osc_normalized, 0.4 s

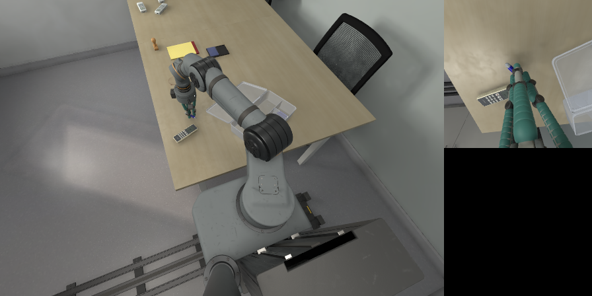R 678 84 43, 1 -1 -100, 67 -74 1, 20. Base. Camera 0 147 875, 44 -16 -88, -35 -94 0

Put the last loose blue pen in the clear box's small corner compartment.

[-0.110, -0.347, 0.415, 0.006, -0.005, -0.065, 0.81, 0.000, 0.000, 0.000]
